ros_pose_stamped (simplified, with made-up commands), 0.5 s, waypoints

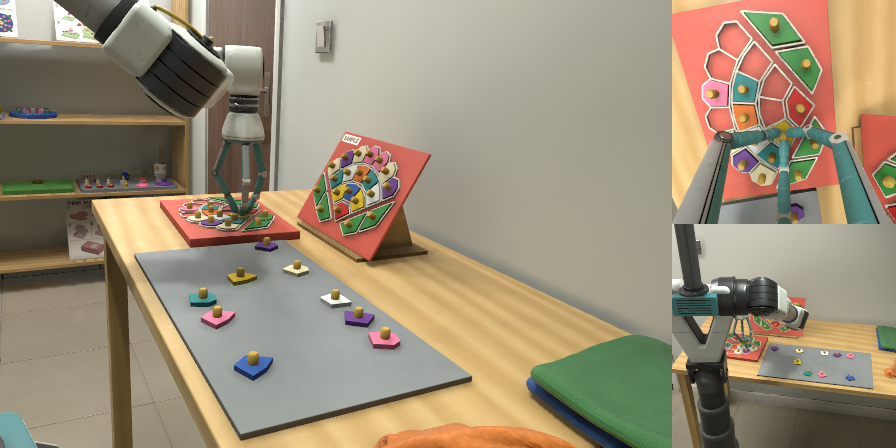R 561 -75 817, 0 1 -100, 60 -80 0, 8, tips 0 -11 199, 9 5 199, -8 5 199. Base. Camera -68 -1098 1125, 63 73 -26, 76 -64 6
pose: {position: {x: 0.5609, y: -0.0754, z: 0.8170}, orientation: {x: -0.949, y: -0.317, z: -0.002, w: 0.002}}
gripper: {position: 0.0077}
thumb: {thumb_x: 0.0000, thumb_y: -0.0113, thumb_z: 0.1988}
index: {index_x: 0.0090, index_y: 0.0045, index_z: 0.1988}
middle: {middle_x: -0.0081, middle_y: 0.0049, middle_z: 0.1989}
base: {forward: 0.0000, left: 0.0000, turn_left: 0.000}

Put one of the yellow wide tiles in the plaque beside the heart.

pose: {position: {x: 0.5609, y: -0.0754, z: 0.8160}, orientation: {x: -0.949, y: -0.317, z: -0.003, w: 0.002}}
gripper: {position: 0.0145}
thumb: {thumb_x: 0.0000, thumb_y: -0.0155, thumb_z: 0.1989}
index: {index_x: 0.0126, index_y: 0.0063, index_z: 0.1989}
middle: {middle_x: -0.0117, middle_y: 0.0066, middle_z: 0.1988}
base: {forward: 0.0001, left: 0.0001, turn_left: 0.000}
